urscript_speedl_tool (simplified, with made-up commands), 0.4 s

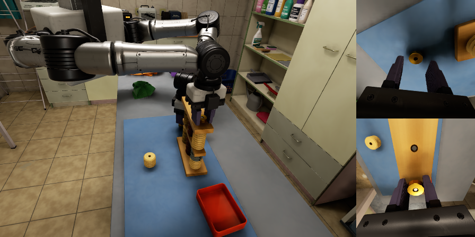R 86 320 458, 0 100 0, 95 0 33, 29. L 45 493 697, 0 100 0, -33 -1 -94, 45. Camera 553, 3 58 81, 100 -5 0

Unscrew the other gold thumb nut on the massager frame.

right: speedl(in_tool([0.000, 0.000, 0.000, 0.00, -0.01, -2.09]), a=5)
right: rq_move(255)
left: speedl(in_tool([0.000, 0.000, 0.000, 0.00, 0.00, 0.00]), a=5)
left: rq_move(133)
